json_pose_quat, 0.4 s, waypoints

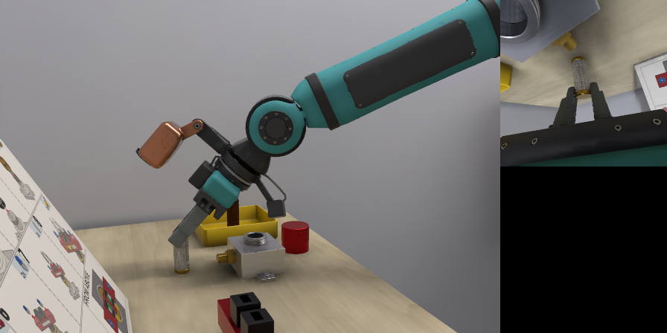R 508 -413 60, 49 -45 -75, 68 74 0, 22. Camera 873 197 301, -63 -75 -19, -77 64 -2
{"arm": {"position": [0.508, -0.413, 0.060], "rotation": [0.330, 0.340, 0.871, -0.129], "gripper": 0.022}}

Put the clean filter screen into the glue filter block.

{"arm": {"position": [0.507, -0.412, 0.094], "gripper": 0.000}}
